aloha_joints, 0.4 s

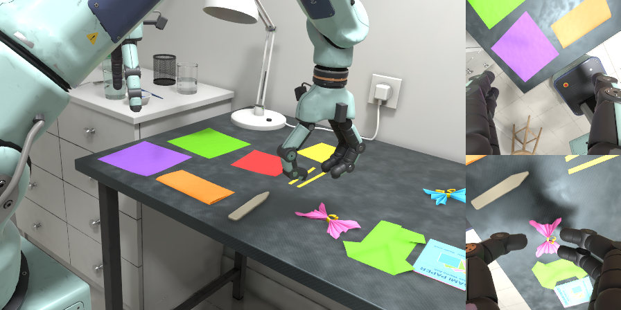R joints -9 43 -16 83 -28 64 10, 670 -274 834, 0 0 -100, 91 -41 0, 46, tips 0 -35 159, 15 33 160, -15 33 160. L joints -26 27 -13 102 -33 65 64, 561 134 933, 2 -2 -100, -53 -85 1, 152, tips 0 92 177, 15 -91 178, -15 -91 178. Torso joints 416. Camera -71 -649 1199, 73 57 -38, 63 -77 5
[-0.449, 0.476, -0.220, 1.785, -0.577, 1.135, 1.115, 1.00, 0.000, 0.092, 0.177, 0.015, -0.091, 0.178, -0.015, -0.091, 0.178, -0.151, 0.754, -0.284, 1.442, -0.490, 1.120, 0.171, 0.30, 0.000, -0.035, 0.159, 0.015, 0.033, 0.160, -0.015, 0.033, 0.160, 0.416]

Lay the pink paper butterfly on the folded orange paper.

[-0.462, 0.490, -0.293, 1.686, -0.573, 1.240, 1.280, 1.00, 0.000, 0.092, 0.177, 0.015, -0.090, 0.178, -0.015, -0.091, 0.178, -0.046, 0.784, -0.229, 1.419, -0.526, 1.083, -0.083, 0.30, 0.000, -0.035, 0.159, 0.015, 0.034, 0.160, -0.015, 0.033, 0.161, 0.416]
